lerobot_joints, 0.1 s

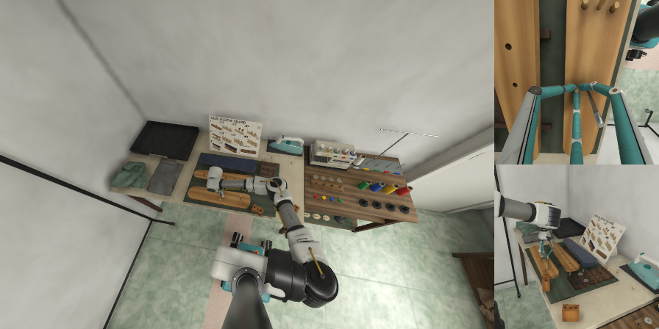R joints 69 -17 -107 75 75 -75 -62, 401 292 847, -3 0 -100, -93 36 3, 4, tips 0 -8 199, 7 5 198, -8 5 199. Torso joints 485. Base. Camera 42 15 1993, 48 11 -87, 23 -97 0
{"j1.pos": 69.5, "j2.pos": -17.0, "j3.pos": -106.8, "j4.pos": 75.2, "j5.pos": 74.6, "j6.pos": -75.1, "j7.pos": -61.7, "grip.pos": 2, "thumb_x.pos": 0.0, "thumb_y.pos": -7.9, "thumb_z.pos": 198.7, "index_x.pos": 7.3, "index_y.pos": 4.7, "index_z.pos": 198.5, "middle_x.pos": -7.8, "middle_y.pos": 4.6, "middle_z.pos": 198.8, "t1.pos": 484.7, "forward.pos": 0.0, "left.pos": 0.0, "turn_left.pos": 0.0}

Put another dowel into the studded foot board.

{"j1.pos": 69.1, "j2.pos": -17.1, "j3.pos": -107.1, "j4.pos": 74.8, "j5.pos": 74.4, "j6.pos": -74.9, "j7.pos": -61.9, "grip.pos": 2, "thumb_x.pos": 0.0, "thumb_y.pos": 3.3, "thumb_z.pos": 194.7, "index_x.pos": -9.9, "index_y.pos": -4.8, "index_z.pos": 190.7, "middle_x.pos": 8.5, "middle_y.pos": -4.9, "middle_z.pos": 191.8, "t1.pos": 484.7, "forward.pos": 0.0, "left.pos": 0.1, "turn_left.pos": 0.0}
